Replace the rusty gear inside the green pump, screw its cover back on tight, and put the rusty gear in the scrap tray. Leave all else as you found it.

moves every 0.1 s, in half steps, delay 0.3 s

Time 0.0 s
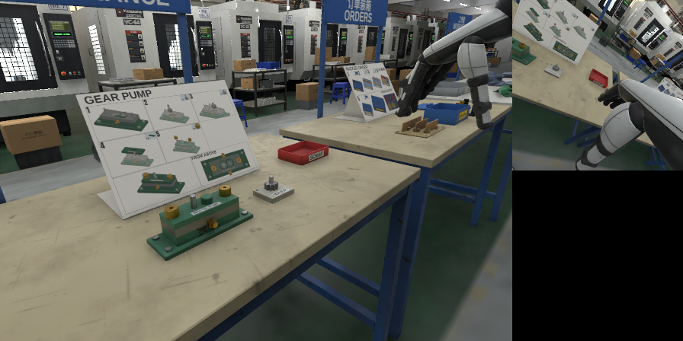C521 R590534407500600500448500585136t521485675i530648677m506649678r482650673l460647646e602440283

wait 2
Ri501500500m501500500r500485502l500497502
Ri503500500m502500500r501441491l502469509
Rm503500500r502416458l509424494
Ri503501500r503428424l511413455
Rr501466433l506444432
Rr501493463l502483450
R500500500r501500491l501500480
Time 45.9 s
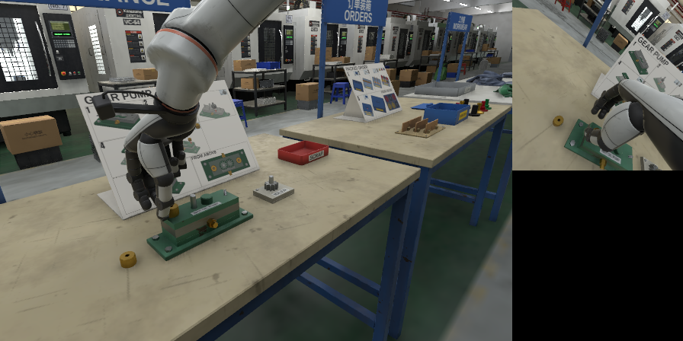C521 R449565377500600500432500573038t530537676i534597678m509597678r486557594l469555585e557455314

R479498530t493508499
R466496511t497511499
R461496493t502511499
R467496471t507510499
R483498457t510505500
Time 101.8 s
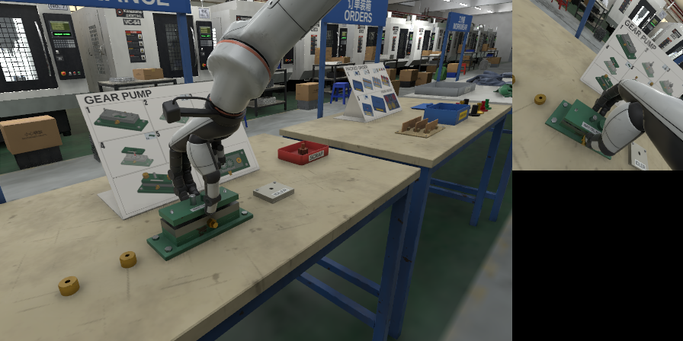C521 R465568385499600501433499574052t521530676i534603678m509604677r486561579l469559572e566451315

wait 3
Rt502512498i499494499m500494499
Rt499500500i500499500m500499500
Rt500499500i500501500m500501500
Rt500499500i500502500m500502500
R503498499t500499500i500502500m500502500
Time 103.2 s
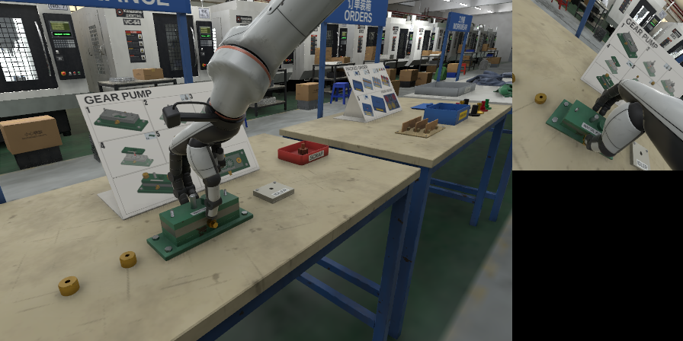C521 R465569385499600501433499574061t521526677i533608678m509608678r486561580l469559573e565451315

Rr500500503l500500502
Rr500500503l500500502
hold
Rr500499502l501500502
R503494499l501499501
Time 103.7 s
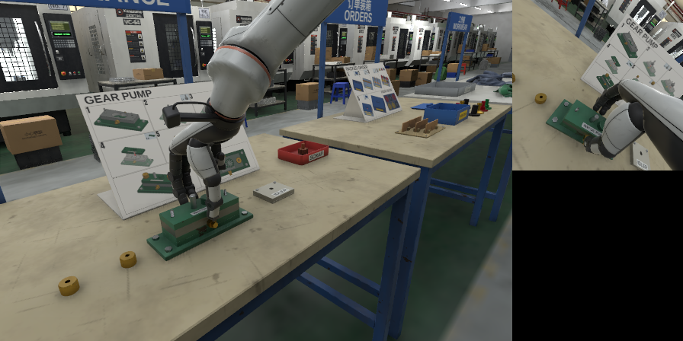C521 R465569385499600501433499574066t521523677i533610678m509610678r486558591l469556582e565451315

R503488499l501499501
R503476499
R501464498
R492456489t500506500i501495500m500495500
R481454474t500511500i501489500m500489500
R464462454t500512500i500488500m500488500
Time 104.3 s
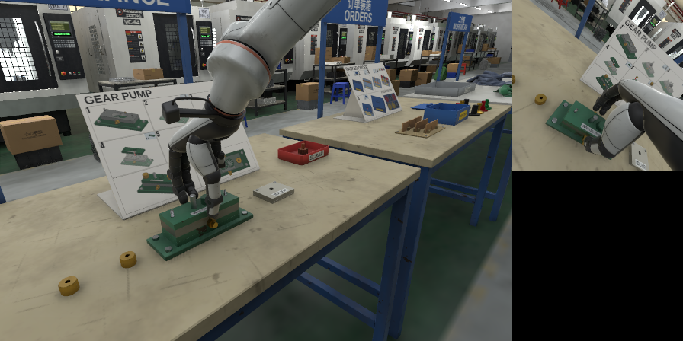C521 R465567385499600501433499574066t521523677i533610678m509610678r486557594l470555584e566451315

R444472436500498500500t500511500i500489500m500489500
R433494422498498499500t500503500i500495500m500495500
R431514421t500503500i500497500m500497500
R440536430t501500500
R452552442498498499500t501509498i499495499m500496499r500501498l500500498
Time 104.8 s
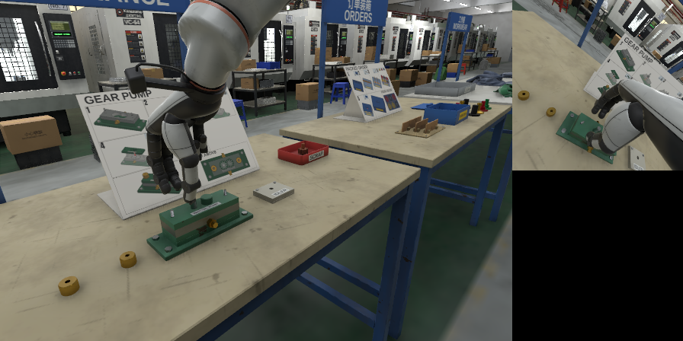C521 R457557376499600501433499574041t521535677i534597678m509598678r486557594l470555584e566449310

R468556461t500501500i500499500m500499500r500500501l501500500
R483544479t500509498i499495499m500496499r500500498l500500498
R494528489t499497501i500502501m500502501r500500501l500500501
Rt500498501l500500501
R503500499
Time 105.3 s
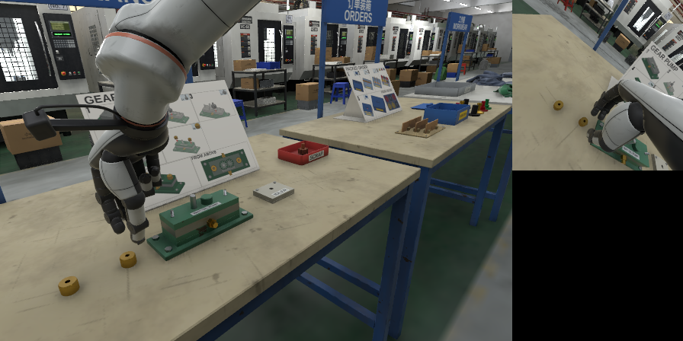C521 R441567359501600500432501573030t522541676i533592678m509593677r486557593l470555583e554456308

hold
hold
hold
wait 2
R498502504t500502500i500498500m500498500
R495506506
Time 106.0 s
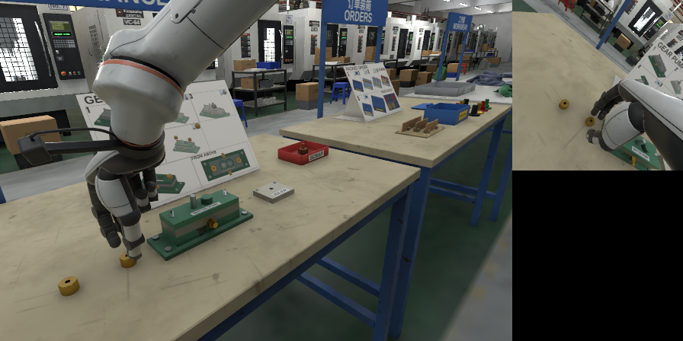C521 R440572357500600500432500573034t521539677i533594678m509594678r486557594l470555585e552457308

R491516509
R490524511
R494526508
R499524502t500503500i500496500m500497500
R501516498t500505500i500494500m500495500
R503506499t500505500i500493500m500495500
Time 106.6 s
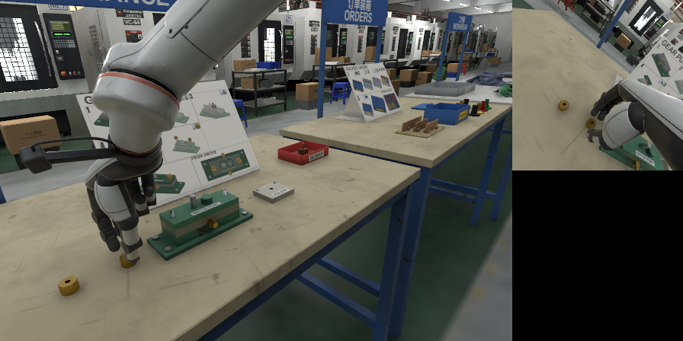C521 R438575359501600500432501573030t522540677i533592678m509593678r486557594l470555585e549460309

R502500501t500505500i500493500m500495500
Rt500505500i500493500m500495500
Rt500500499i500499499m500495500
Rt500503499i500497499m500499500
Rt500510497i499493498m500497498r500500499l500500499
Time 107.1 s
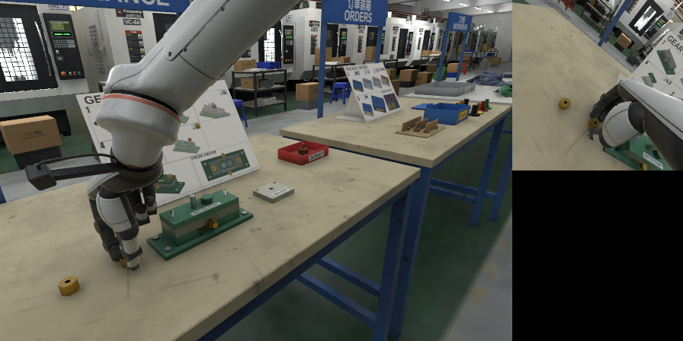C521 R437579360500600500432500573020t522545677i533585679m509587678r486557594l470555585e547462310

Rt501517496i499490498m500495497r500500496l501500496
Rm500494497l501501496
R503498499r500500496l501501496
Rt502515496r500500496l501501496
Ri498491497r500500496
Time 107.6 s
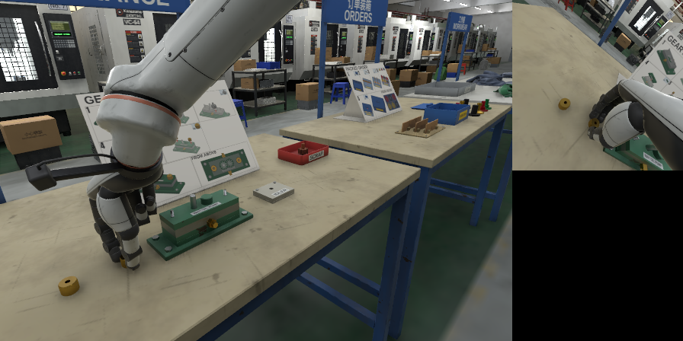C521 R437580360500600500432500573017t521546677i534583679m509585678r486557592l470555583e547462310

R503500499r500501496l501501497
Rr500501496l500501497
hold
Rt503517495m499493497r499501496l500501497
Rt503519494i497490496l500501497
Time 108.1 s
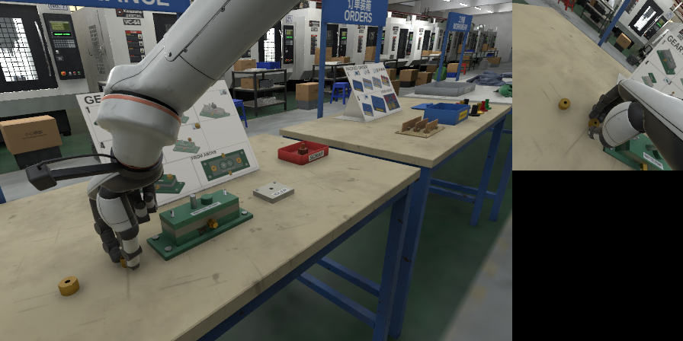C521 R437580360500600500432500573016t521546677i535582679m509584678r486557586l470557577e547462310

Rt504521494i497489496m499492497r499501497
R503496499r500502498l500501499
R503490499i498488496m500492496l500501499
R504474502r500502499
R506454505500498500500
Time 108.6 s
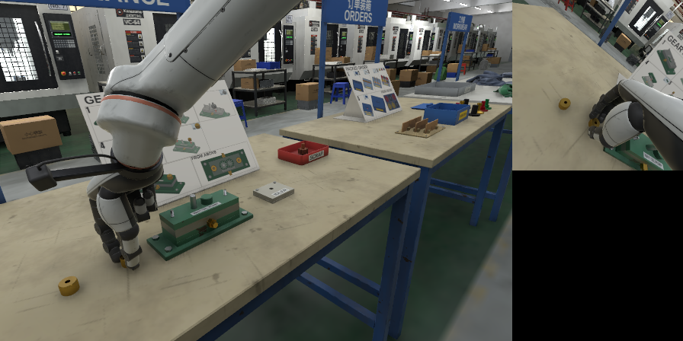C521 R437580360500600500432500573016t521547677i534583679m508584678r486558581l469559573e547462310

R516436514500494500500
R526424521500490500500
R538426533499486502500
R549436545499480502500
R556458550500478500500
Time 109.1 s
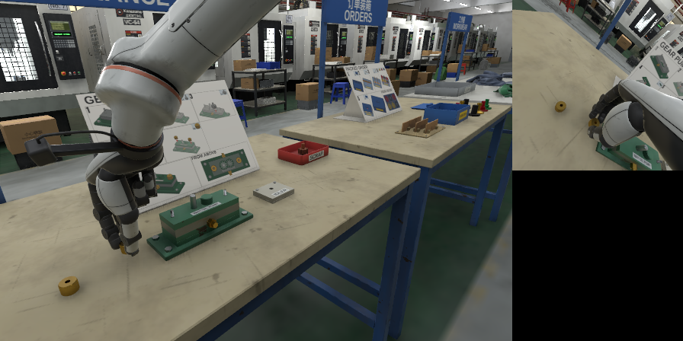C521 R439571361500600500430500572015t522547677i535583679m509584677r486561579l469560572e551458310

R559478554500478500500
R562490556498478499500
R560494555498478499500
R560496552498478499500
R561498553500476500500
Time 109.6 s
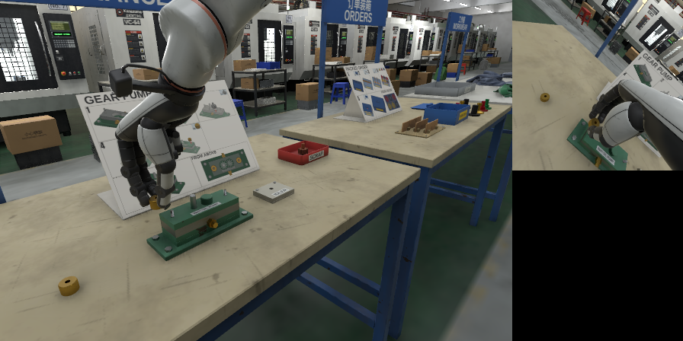C521 R451558373500600501418499558015t522547677i535583679m509584677r486561579l469560572e564451312

R560500555500476500500
R559504554500478500500
R557508549497478501500
R543508536497484501500
R527510523500490500500
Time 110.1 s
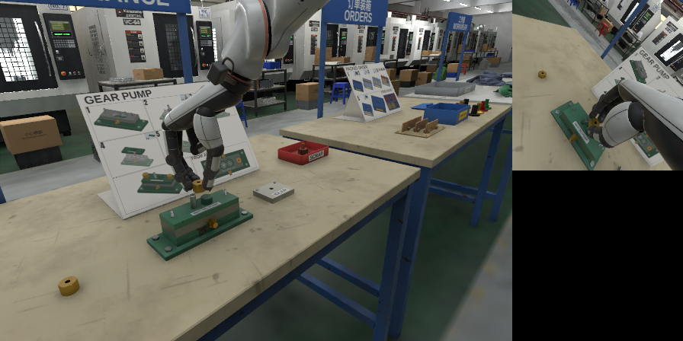C521 R467557387500600501408500538015t522547677i535583679m509584677r486561579l469560572e571450318

R514508509
hold
R503500499
hold
hold
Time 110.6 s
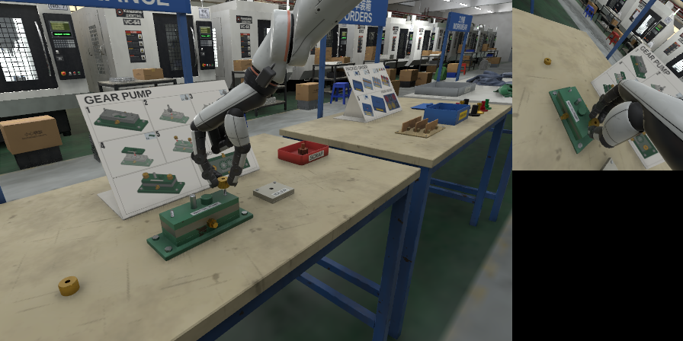C521 R477560396500600500403500526015t522547677i535583679m509584677r486561579l469560572e573451324

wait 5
R503500499i497487495m500493497
R502504501
R502506501
R502508501
R503510499
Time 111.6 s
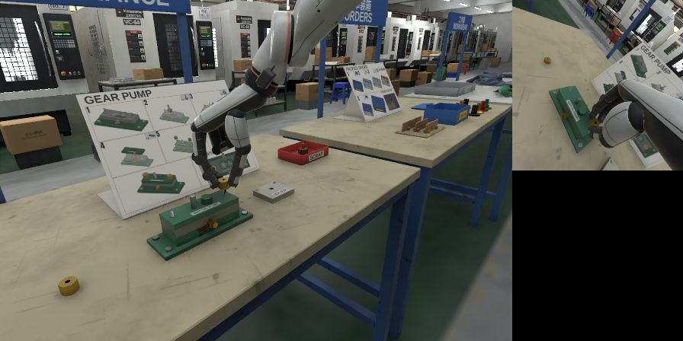C521 R477561396500600500404500526015t522547677i535583679m509584677r486561579l469560572e573451324

R503510499
R503510499
R503504499
hold
hold
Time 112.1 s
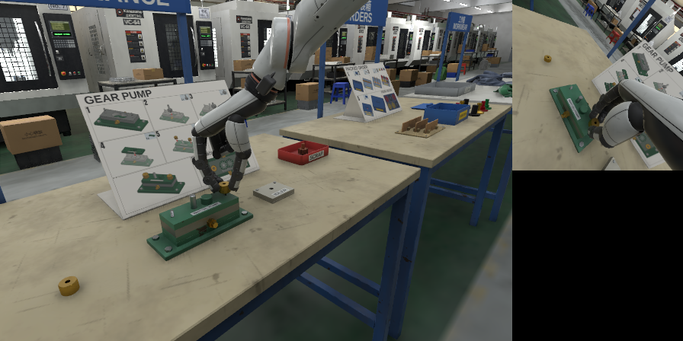C521 R477564396500600500404500526015t522546677i534582678m509584677r486561579l469560572e572452325

R500500500500504500500
R502500501500512500500
R503502499500522500500
R503502499500530500500
R503500499503534499500
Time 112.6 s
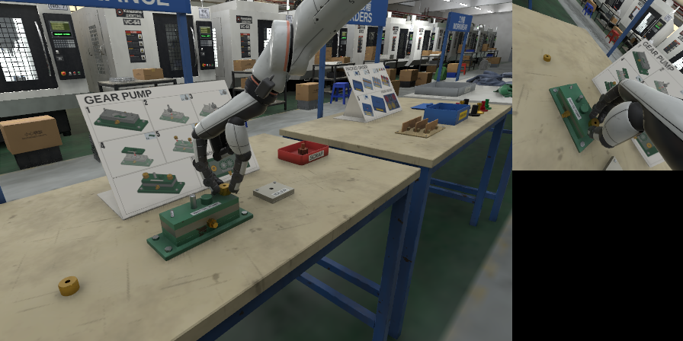C521 R477564396500600500404500529015t522546677i534582678m509584677r486561579l469560572e572452325

R503500499503536499500
R503502499502534501500
R503502499502530501500
R503500499501530498500
R501500498501530498500
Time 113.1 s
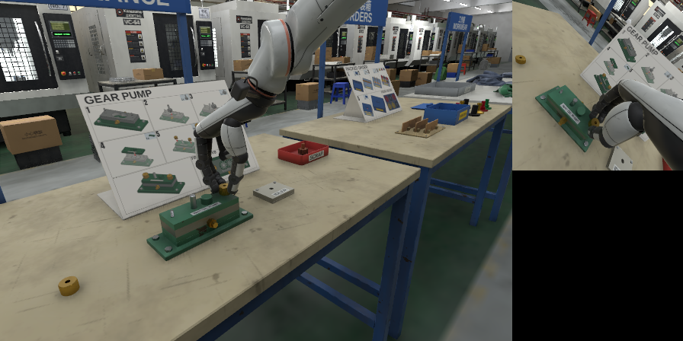C521 R477564396500600499417500556015t522546677i534582678m509584677r486561579l469560572e572450320

R501502498501528498500
R503500499501526498500
R503500499503520499500
R502500501503514499500t504520494i497488496m499494498
Rt502510497i499494498m500497499
